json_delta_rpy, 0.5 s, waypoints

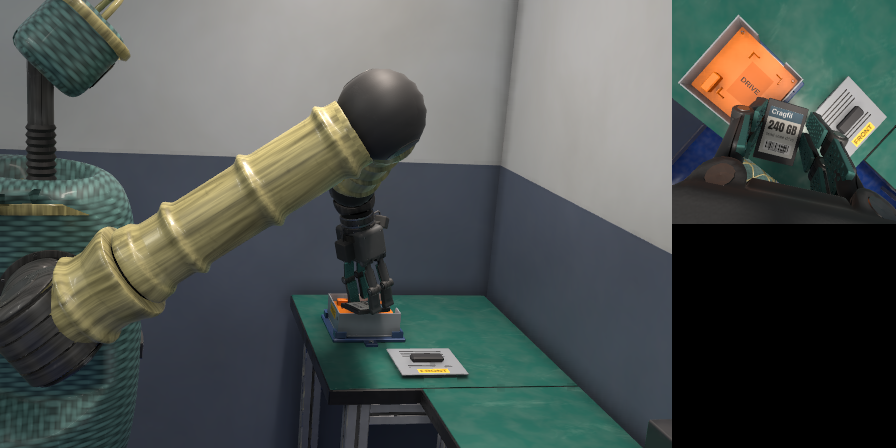R 629 160 897, 24 9 -97, 39 -92 1, 53. Base. Camera 146 -1425 1430, 24 94 -23, 97 -23 6

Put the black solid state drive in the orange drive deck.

{"arm": {"position": {"x": 18.9, "y": 62.3, "z": -5.1}, "rotation": {"roll": 1.4, "pitch": -3.6, "yaw": -24.3}, "grip": 0.38}, "base": {"forward": -0.1, "left": 0.0, "turn_left": 0.0}}
